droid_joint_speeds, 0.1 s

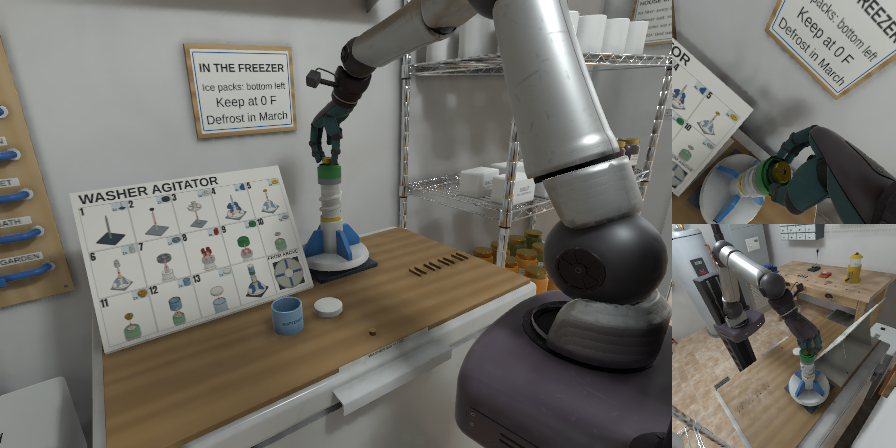R joints 6 25 -9 75 13 46 -16, 652 -98 292, -3 0 -100, 100 -7 -3, 36, tips 15 21 124, 23 72 125, 6 72 125, -10 41 63, -21 39 58. Torso joints 681. Base. Camera -31 487 432, 71 -63 -33, -67 -74 -4

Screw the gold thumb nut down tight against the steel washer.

[0.64, 0.47, 0.67, -0.68, 0.44, 1.01, -1.85, 0.58, -0.005, 0.014, -0.002, 0.000, 0.000, 0.000, 0.001, -0.017, -0.003, 0.000, 0.000, 0.000, 0.000, 0.000, 0.000, 0.000, 0.000, 0.000, 0.00]
